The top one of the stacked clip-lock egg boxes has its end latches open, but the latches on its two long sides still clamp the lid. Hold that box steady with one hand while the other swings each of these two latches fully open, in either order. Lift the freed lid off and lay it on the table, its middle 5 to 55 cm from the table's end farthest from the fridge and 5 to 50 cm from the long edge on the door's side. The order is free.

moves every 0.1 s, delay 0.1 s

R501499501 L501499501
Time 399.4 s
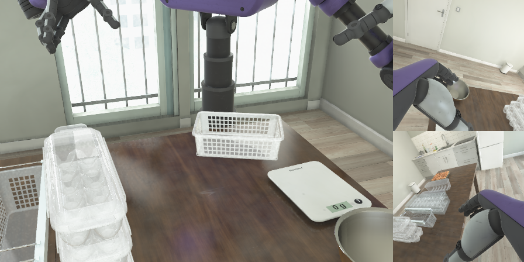C527 R409565544535563430406517469168t526481716i537682718m507683719r478684713l451681680e330561670 L592558451425559470453486587168t526518716i537318718m507317719r478316713l451319680e673606571

R501499501i499500500m500497500 L501499501
Ri496500500m500466497r500482502l500496502
Ri493500499m501423474r501428488l503461511
Ri492500499m503407433r503398448l510407492
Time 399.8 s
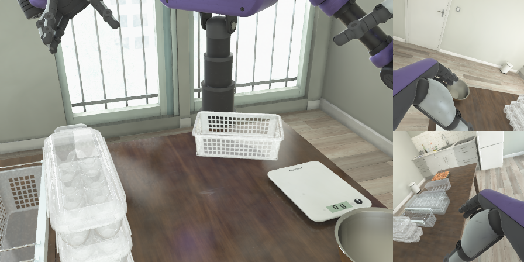C527 R409565544535563430407517469163t526482716i534682718m507659718r478671714l451677682e330561671 L592558451425559470454486587168t526518716i537318718m507317719r478316713l451319680e673605571

Ri494501499m503435426r504416408l513396443
Rm503474449r503463422l509436421
Ri499500500r501494460l502484440
Rm501499490l500501478
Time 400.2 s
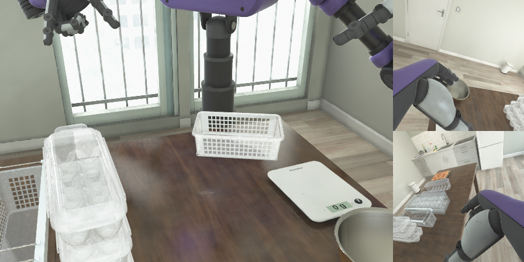C527 R409565544535563430407518469122t526481716i527683717m511576639r482570622l463565620e330561671 L592558451425559470454486587168t526518716i537318718m507317719r478316713l451319680e673605571

Rm500500492r501500497l500503492
Rl501502495
Rl501500497 Li499500500m500504500
Rl501500498 Li496500500m500534495r500523502l501506503
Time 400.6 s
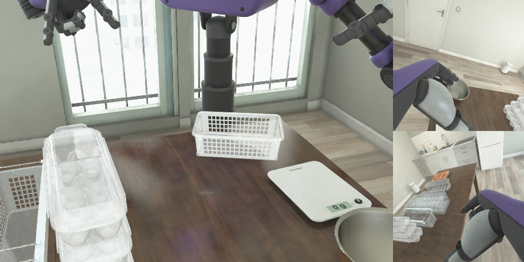C527 R409565544535563430406517469122t526481716i527683717m511576630r483570616l463569605e330561671 L592558451425559470454486587168t526518716i537318718m507317719r478316713l451319680e673605571

Li493500499m501583469r500568488l504547512
Li492500499m503594428r503604443l511596488
Li494499499m504562422r505583413l512601437
Lm503521448r504537423l507558420
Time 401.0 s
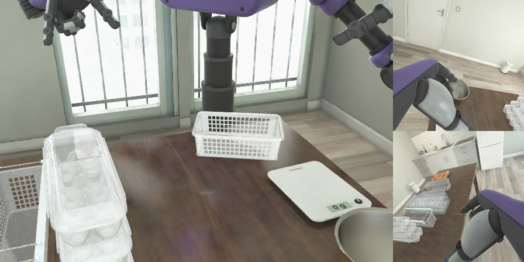C527 R409565544535563430406517469122t526481716i527683717m511576630r483570616l463569604e330561671 L592558451425559470454486587126t526519716i529318717m509415664r480413676l459400681e673605571

Li499500500
Lm500501495l499495481
Lm500500498r500500496l500498493
Rt500502501i500493502 L500499501t500498501i500507502l501499494
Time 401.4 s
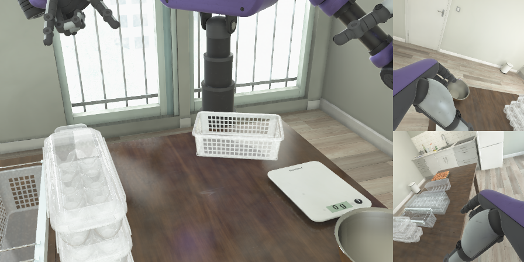C527 R409565544535563430406517469122t526481716i527683717m511576630r483570616l463569604e330561671 L592558451425559470453486587122t526519716i527317717m511424631r483430618l462432609e673605571

R502500494t500510501i500483502 L491500499502498501500t500490501i500517502
R503502485499500501500t500513502i500482502 L478501496505496502500t500487502i500518502
R503504478498500501500t500513501i500488500 L468501492507495503500t500487501i500512500
R504504478 L466501492507495503500i500511500
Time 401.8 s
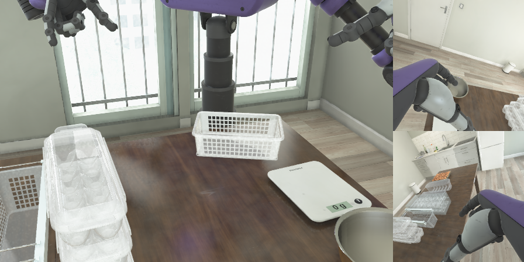C527 R410566540534563430406516469103t526491717i527664720m511576630r483570616l463569604e331562668 L585558449425559470450481585103t526509717i527336720m511424630r483430616l463432604e673603567

R505503479498500501500i500496500 L468500494507495503500i500511500
R504502480497500501500e505505492 L469500494507495503500i500512500
R503503478497500501500t499503498i499498500 L468500493507495504500t499497498i499511500
R503504478t500499500i500498500r500500499 L467501493507496504500t500490500i500511500
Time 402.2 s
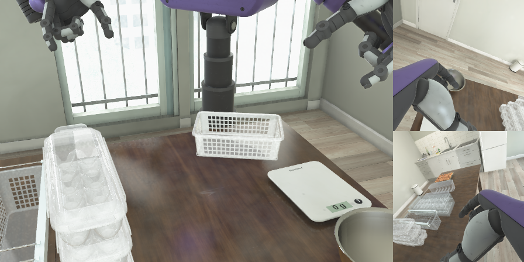C527 R411568530534561428406514468094t526497718i527659720m511576630r483570616l463569604e334564663 L571559446425559469444469577090t526503718i527350720m511424630r483430616l463432604e674594553

R504503479497499500500t500509501i500489500m500500497r500501496l500500497 L467500493507496504500t500488500i500512500e500463462
R505502479t500505500i500501500m500501500r500501500l500499500 L468500493507496504500t500489500i500512500
R503503480497500501500t500503500i500503500m500500501l500500501 L469500494507496503500t500489500i500512496
R503503480t500501500 L470500494507496503500t500489500i500512488
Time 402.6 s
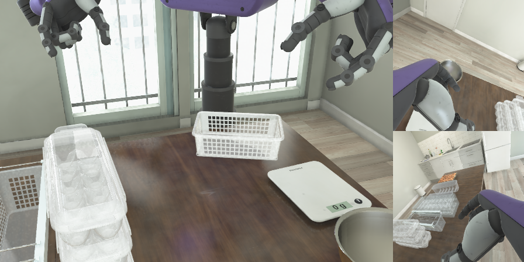C527 R412569520534560428407513467085t526505718i526656720m511576629r483571615l463568603e336565658 L556560442424558470440458568068t526489718i526365719m511424630r483430616l463432604e673581539

R504503481497500501500e506504491 L473500495506497504500t500489500i500507491e495462470
R504502484t500501500 L477499496505498504500t500489500i500504491e500458476
R503501486 L480499497504498504500t500489500i501502495e502457480
R503501487498500500500 L482499497504498504500t500489497e495468481
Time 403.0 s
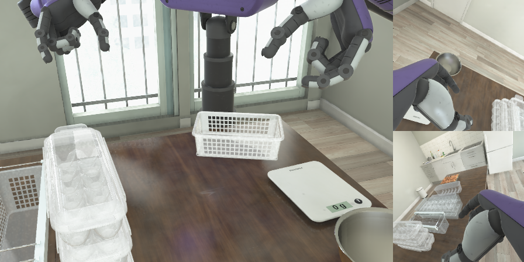C527 R413571512533559426406511466086t526505718i527658720m511576630r483571616l462569605e339566653 L544561439424558470437450560048t526475718i527377707m511424630r483430616l463432604e673564527

R502502488 L484501497504498503500t500488490i500500498e487484480
R502502489498500500500 L484500496504499503500t500493491e480495479
R502501489498500501500 L483499497504499503500t499497493e473509478
R503501486 L478499496504498504500t500497494i500501500
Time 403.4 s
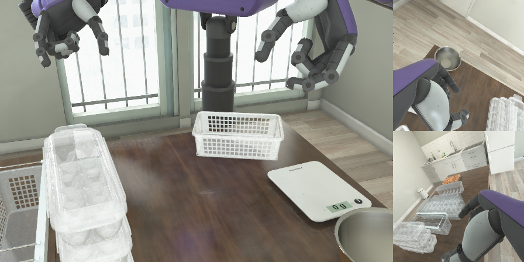C527 R414572506533558425406510466086t526505718i527658720m511576630r483571616l462569605e341567651 L536562437424558470436444553035t527461709i527377704m511424630r483430616l463432604e671553520

R504502483498500501500 L474501495505497504500t500497500i500504499m500500498r500499498l500500499
R503503480 L469501493506496504500t501499499i500500501m499500500r500499500l501500500
R503504479498500500500 L467500493507495504500t500500499l500500501
R504503479498500500500 L466500494507495504500t501501497i500498500m500500501r500500501l500500501
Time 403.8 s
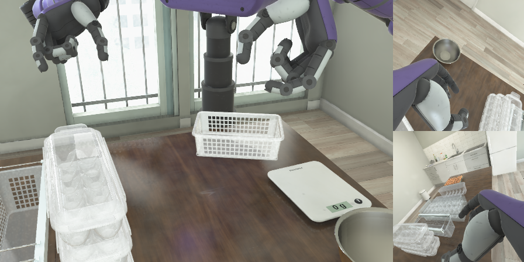C527 R415573497533557424406508466086t526505718i527658720m511576630r483571616l462569605e344568646 L524562434423557471436437544032t527459706i527378704m511424629r483429615l463432604e656561510

R504503479497500501500e508503490 L467501494506495505500t501500497
R504503479 L467502493506495505500
R504503480497500501500 L467502493506495505500t500499498
R503502479 L467501493506495504500
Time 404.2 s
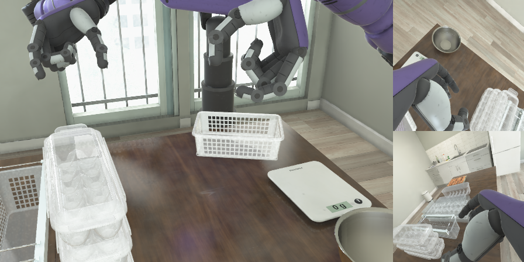C527 R417575488533555423407506465086t526505718i527658720m511576630r483571616l462569605e348568642 L510563431423556471437429532032t528459703i528377704m511424630r483430616l463432605e635567501

R503503479498500500500 L467501494506494504500
R504503479497500501500e510502489 L468501494506494504500
R504503479 L468502494506494504500
R504503479497500501500 L468501493506494504500e457500491
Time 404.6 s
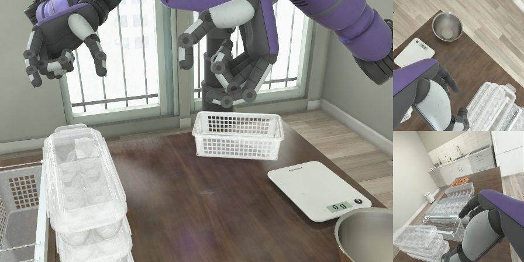C527 R418577478532554422407504464086t526505718i527658720m511576630r483571616l462569605e352569637 L495564427422556471438424518032t527458702i528377704m511424630r483430616l463432605e616569496

R503502479 L468501493506495504500
R503503479498500501500 L467501493506495505500
R503502480497501501500 L468501493506494505500
R505504480e513503488 L468501493506494504500
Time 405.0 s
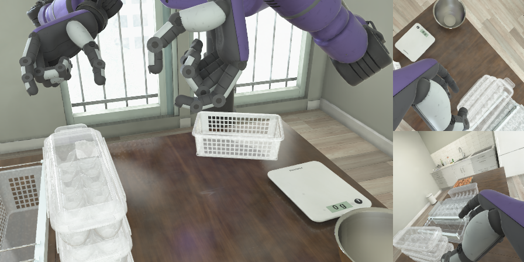C527 R419579468532552421407502463086t526505718i527658720m511576630r483571616l462569605e356570632 L481565424422555471441419505032t527458702i528377704m511424630r483430616l463432605e600568492

R505506481498500500500 L468501494506494504500
R504507481498500500500 L468501494506494505500
R505509483 L469502493506494505500
R506510484 L471503493505494504500
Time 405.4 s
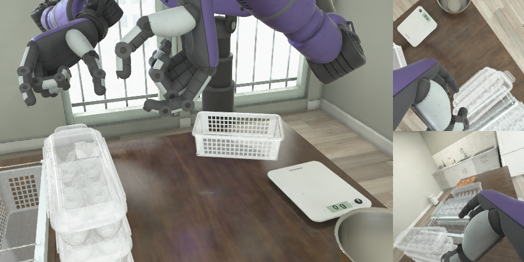C527 R421582459533551420407501463086t526505718i527658720m511576630r483571616l462569605e361570627 L466566420422555470445417491032t527458702i528377704m511424630r483430616l463432605e584567491

R507512484499501501500e515504488 L474506494504495504500
R506514485 L480513496503496503500
R506514486499501500500 L488521498502497503500
R507514486 L496528499
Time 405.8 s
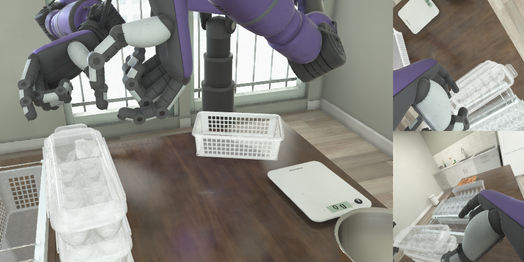C527 R423588451532551420407500463086t526505718i527658720m511576630r483571616l462569605e366572623 L455570417422555470449416481032t527459702i528377704m511424630r483430616l463432605e572566492

R508515486 L500531500
R506510491 L503523501
R502504497 L503510501
Re503497497
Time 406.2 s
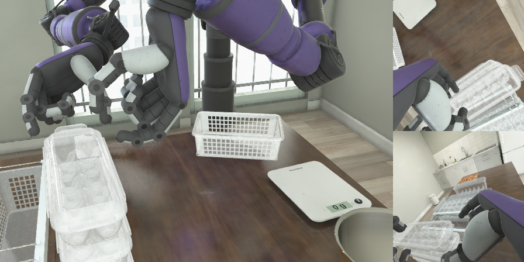C527 R425593446532550420407500463086t526505718i527658720m511576630r483571616l462569605e372575620 L455582417421553469451415480032t527458702i528377704m511424630r483430616l463432605e574573494

L501497502
hold
Rt500499500i500499500
R502501497t500501500i500498500r500500499 L499508500500502500500
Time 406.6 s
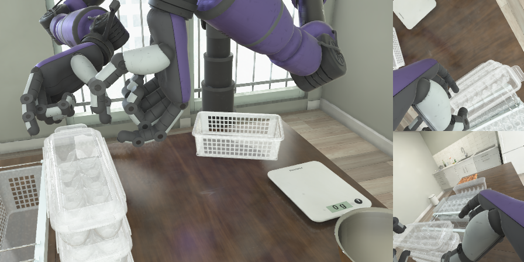C527 R425593446532550419407500463086t526505718i527658720m511576630r483571616l462569605e371574620 L455582417421553469451415480032t527458702i528377704m511424630r483430616l463432605e574574495

R505503492t500498500i499500500r500499500 L498519500500504500500
R506506488t500501500i500497500r500500499 L497526500
R505507487t500509500i500490500m500500495r500500496l501500496 L497524499
R505506488t501517500i501482500m500499494r500500495l501501495 L496517500
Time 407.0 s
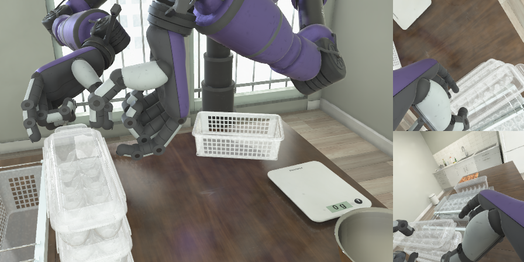C527 R427596442532550420407500463085t526505718i526656720m511576630r483571615l462569604e374574618 L453590417420553472450415482032t527458702i528377704m511424630r483430616l463432605e575576496

R506504489t500500499i500504500m500500501r500500501l500500501 L495514500
R505505490 L497511500
R505506490e514498489
R504505492 L501499501
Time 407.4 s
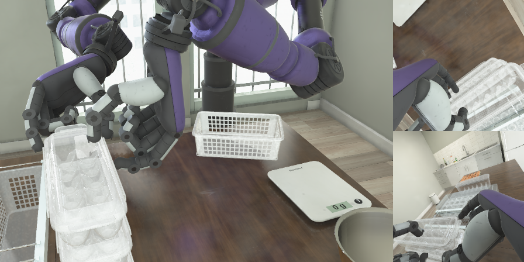C527 R429599436532550420407500463082t526508717i526656720m511576629r483571615l462569604e380575614 L451596416420553472450415482032t527458702i528377704m511424630r483430616l463432605e575579498

R504503492
R505504492
R504505492
R502503495
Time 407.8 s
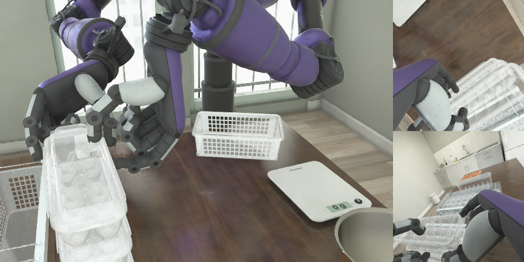C527 R431601432532550420407500463083t526507717i526657720m511576630r483571615l462569604e383574612 L452596416420553472450415482032t527458702i528377704m511424630r483430616l463432605e575580498

R501500499
hold
Rt500504501i500499500
Rt500507501i500496500
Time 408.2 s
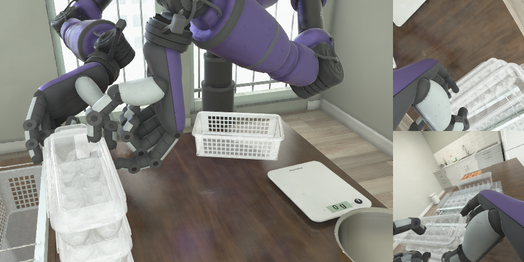C527 R431602431532550419407500463083t526507717i526657720m511576630r483571615l462569604e385574611 L452596416420553472450415482032t527458702i528377704m511424630r483430616l463432605e575580498

R501499501t500506500
Ri500496500
Rt500503500i500496500
Rt500504500i500496500
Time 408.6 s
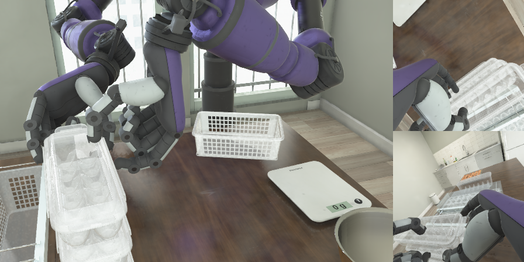C527 R431602431532550419407500463074t526514718i526653720m511576630r483571615l462569604e385574611 L452596416420553472450415482032t527458702i528377704m511424630r483430616l463432605e575580498

Rt500504500i500496500
Rt500504500i500496500
Rt500504500i500496500
Rt500504500i500495500
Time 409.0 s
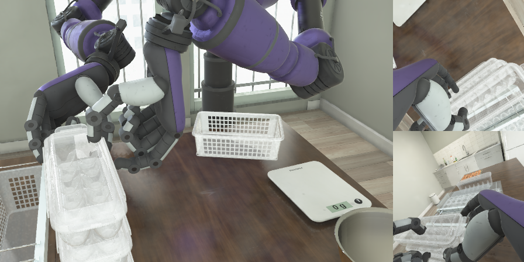C527 R431602431532550419407500463067t526518718i526647720m511576630r483571615l462569604e385574611 L452596416420553472450415482032t527458702i528377704m511424630r483430616l463432605e575580498

Rt500504500i500496500
Rt500504500i500495500
Rt500501500i500498500
Rt501514499i501485499m500500496r499500497l501500497
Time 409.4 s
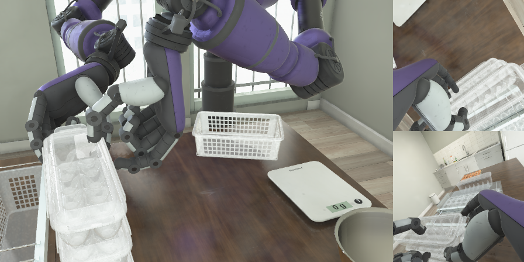C527 R431602431532550419407500463062t526521718i526644720m511576630r483571615l462569604e385574611 L452596416420553472450415482032t527458702i528377704m511424630r483430616l463432605e575580498

Rt501527497i502473497m500499494r500500495l501501495
Rt502534495i503467495r500500495
Rm500500494r500500495l501501496
Rt502536495i503465495m500500494r500501495l501501496
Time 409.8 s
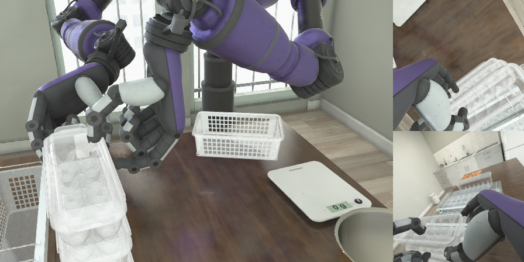C527 R431602431532550419407500463059t526523717i526641719m511575624r483571610l463570600e385574611 L452596416420553472450415482032t527458702i528377704m511424630r483430616l463432605e575580498

Rm500500495r500501495l501501496
Rm501500495r500501495l501501496
Rm501500495r499501495l500501496
Rm500500495r499501495l500501496
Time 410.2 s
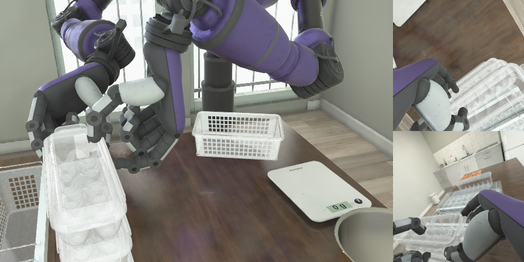C527 R431602431532550419407500463059t526523718i526641719m511576616r483571604l463571594e385574611 L452596416420553472450415482032t527458702i528377704m511424630r483430616l463432605e575580498

Rm500501496r499501496l500501496
Rm500502497r500502497l500501497
hold
Rm500502498r499503499
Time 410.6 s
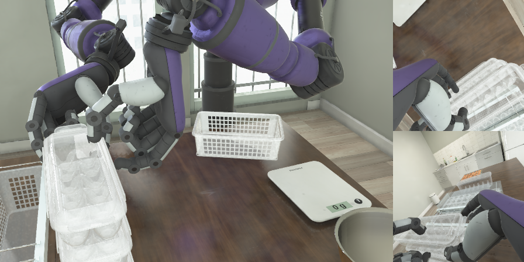C527 R431602431532550419407500463060t526523718i526641719m511577611r483573599l462573590e385574611 L452596416420553472450415482032t527458702i528377704m511424630r483430616l463432605e575580498

hold
L501498502
R501498502 L501497503
hold
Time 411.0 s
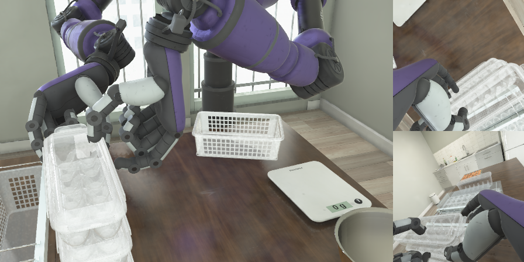C527 R431602431532550419407500463061t526523718i526641719m511579610r482575598l461573589e385574611 L452596416420553472450415482032t527458702i528377704m511424630r483430616l463432605e575580498

hold
R501498501
hold
L499499501
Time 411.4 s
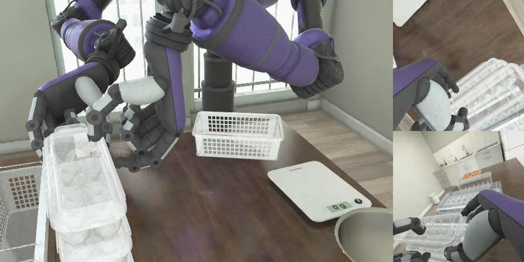C527 R431602431532550419407500463061t526523718i526641719m511579610r482575598l461573589e385574611 L452596416420553472450415482032t527458702i528377704m511424630r483430616l463432605e575580498

L496499499
L493499498
L492499498
L493499498
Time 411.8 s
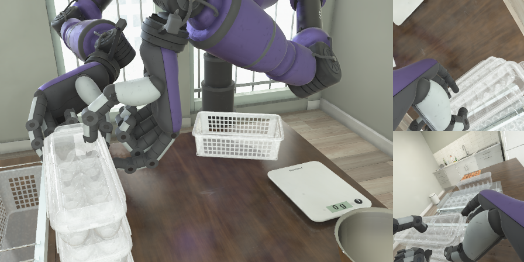C527 R431602431532550419407500464061t526523718i526641719m511579610r482575598l461573589e385574611 L449596415420553472450415482032t527458702i528377704m511424630r483430616l463432605e573579497

L493500498
L493500499
hold
hold
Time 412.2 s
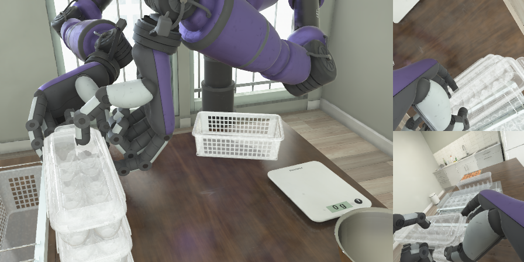C527 R431602431532550419407500463061t526523718i526641719m511579610r482575598l461573589e385574611 L446596414420553472450415482032t527458702i528377704m511424630r483430616l463432605e570578497

hold
Lt501497497i501506494
Lt501495494
Li499500500
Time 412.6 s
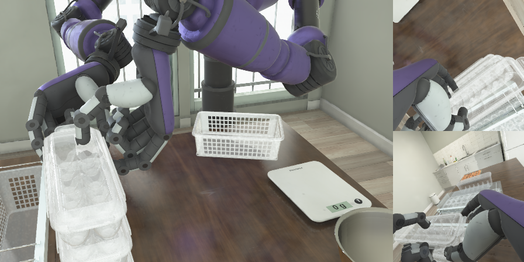C527 R431601431532550419407500463061t526523718i526641719m511579610r482575598l461573589e385574611 L446596414420553472450415482029t528457700i528379701m511424630r483430616l463432605e570578497

Li499498503
hold
Lt501499500
Lt501498500
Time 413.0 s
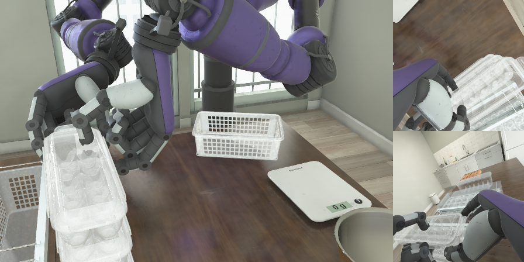C527 R431602431532550420407500463061t526523718i526641719m511579610r482575598l461573589e385574611 L446596414420553472450415482027t528454696i528378702m511424630r483430616l463432605e570578497

Lt501497500
Lt500498500
hold
hold
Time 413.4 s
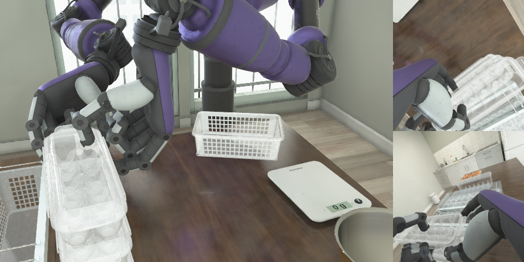C527 R431602431532550420407500463061t526523718i526641719m511579610r482575598l461573589e385574611 L446596414420553472450415482024t529451696i528378702m511424630r483430616l463432605e570578497

hold
Lt499503501
Lt500501501i501505499m500500499r500500499l501500498
Lt500493499i502513497m500500495r500500495l501499496
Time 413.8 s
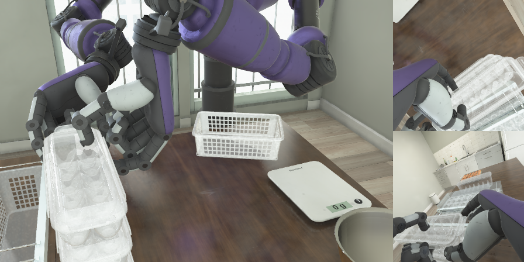C527 R431602431532550420407500463061t526523718i526641719m511579610r482575598l461573589e385574611 L446596414420553472450415482026t529453696i528378702m511424630r483430616l463432605e570578497

Lt501483495i503520493m500501494r500500495l501499495
Lt502481494i504521492m500500494r500500495l501499496
Li503520492m500500494r500500495l501499496
Lm500500495r500499495l501499496
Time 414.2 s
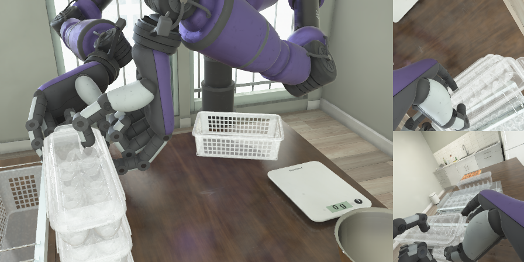C527 R431601431532550420407501463061t527523718i526641719m511579610r482575598l461573589e385574611 L446596414420553472450415482019t529449696i529383701m511424623r483430610l463430599e570578497

Lt503478493i504524487m500500495r499499495l501499496
Lt503479493m500500495r499499495l500499496
Lm500500495r499499495l500499496
Rt498535494r500501499 L501500501t503483495i504520490m500499495r500499495l500499496
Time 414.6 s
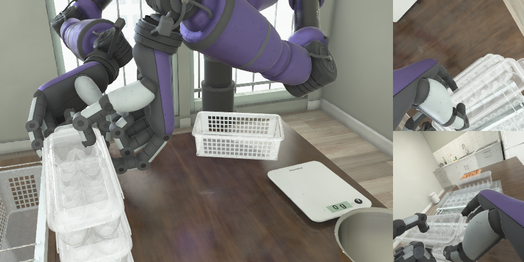C527 R431602431533550420407502463061t528523718i525641719m511579610r482575598l461573589e385574611 L446596414419552472451415482016t528447695i529386699m511424616r483429603l463429594e570578497

Li503516493m500498497r500498497l500499497
Lt502484495i502510497r499497498
L499501501t501487496i501507498m500499500r499497500l501500500
Lt501491497i500505499m500500502r499499502l501501502
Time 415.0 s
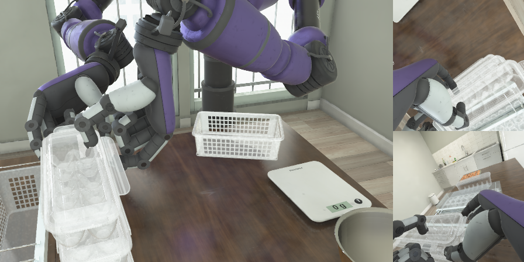C527 R431602431531550419407500465060t526524718i525642719m511579610r482575598l461573589e386574610 L447596414420553471451415482012t529445695i530391696m511422612r482427599l462427590e570578497

Lt501495498i500503499m500501504r500500503l501501503
R500499502500500500500 L501499502500500500500t501498499i500500501m500501505r500501504l501502504
Lt501499499i500498501m500501506r500501505l501502504
Lm500501506r500502505l501501504
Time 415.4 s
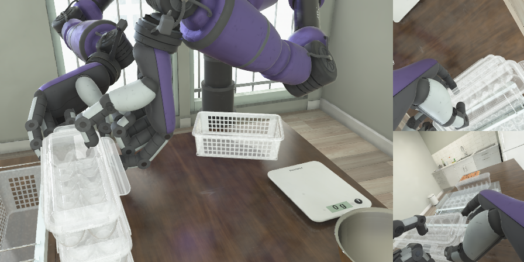C527 R431602431530550419406500466060t526524718i526642719m511579610r482575598l461573589e386575610 L447596415420553471451415482011t529444695i530390697m511423616r482427604l462429594e570578497

Lm500501505r500501504l501501504
Lt500497500i500502500r500501503
Li500503500m500500502
Lr500500501l501500501
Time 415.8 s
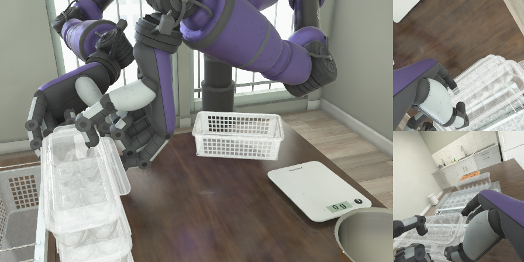C527 R431602431530550419406500465060t526524718i526642719m511579610r482575598l461573589e386575610 L447596415420553471450415482011t529444694i530389697m511424622r483429609l462431599e570578497

hold
hold
hold
hold
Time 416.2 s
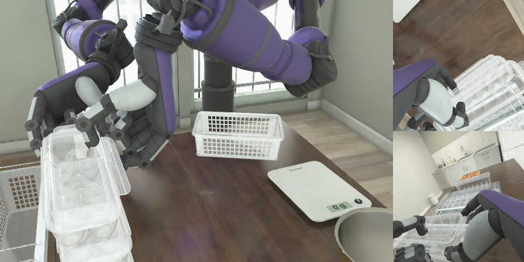C527 R431602431530550419406500465060t526524718i526642719m511579610r482575598l461573589e386575610 L447596415420553471450415482011t529444695i530389698m511424623r483428610l463431599e570578497

hold
hold
hold
hold
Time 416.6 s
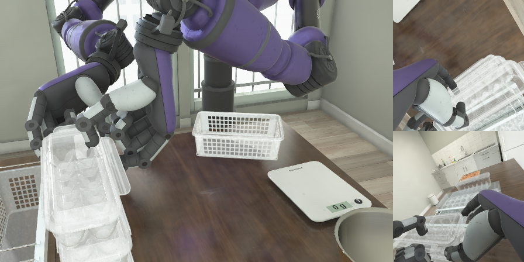C527 R431602431530550419406500465060t526524718i526642719m511579610r482575598l461573589e386575610 L447596415420553471450415482011t529444695i530389698m511424623r483428610l463431599e570578497

hold
Lm500500501
hold
hold
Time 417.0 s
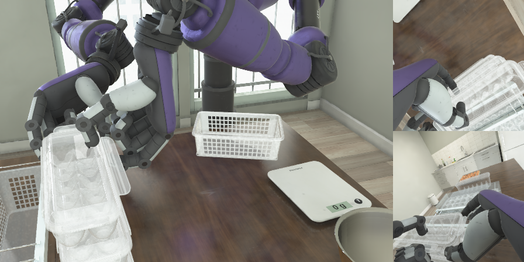C527 R431602431530550419406500465060t526524718i526642719m511579610r482575598l461573589e386575610 L447596415420553471450415482011t529444695i530389698m511424623r483428610l463431599e570578497

hold
hold
hold
hold
